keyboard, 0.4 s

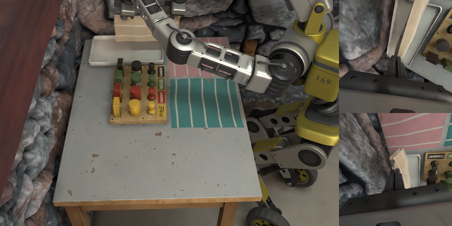R 8 799 1230, -18 89 42, 3 43 -90, 2. L -170 799 1226, -22 88 41, 3 43 -90, 2. Base. Camera 1004, 0 74 68, 100 0 0

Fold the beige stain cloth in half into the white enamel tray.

R> a33 f5 w33 i9 q2 j3 x2 L> a33 f4 w33 i9 q2 j4 z2
